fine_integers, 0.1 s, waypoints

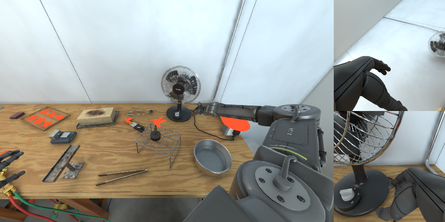R 513 -561 878, 53 32 -79, 52 -85 0, 29, tips 13 10 104, 12 68 106, 5 36 62, -8 34 55, -18 33 50. L 550 239 1012, 69 -65 -32, -3 41 -91, 78, tips 13 6 104, 20 -85 105, 5 -84 106, -8 -34 55, -18 -33 50. Base. Head -36 38. Camera 123 -51 1373, 64 -46 -61, -58 -81 0
51288,-56129,87800,-27083,-7617,-9391,2918,1258,1040,10438,1241,6797,10581,528,3638,6191,-848,3417,5523,-1819,3269,4958,54988,23858,101203,-5602,20754,-13213,7798,1291,612,10447,1955,-8452,10537,500,-8440,10561,-840,-3364,5546,-1768,-3313,4989,0,0,0,-6199,6595

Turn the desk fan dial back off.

56654,-52737,84760,-27083,-7618,-9391,3010,1268,991,10435,1237,6794,10582,530,3640,6174,-850,3420,5449,-1799,3261,4953,54952,23823,101232,-5490,20705,-13228,7703,1293,514,10443,2045,-8442,10542,499,-8445,10562,-843,-3366,5600,-1813,-3327,4899,-9,-7,6,-6113,6594
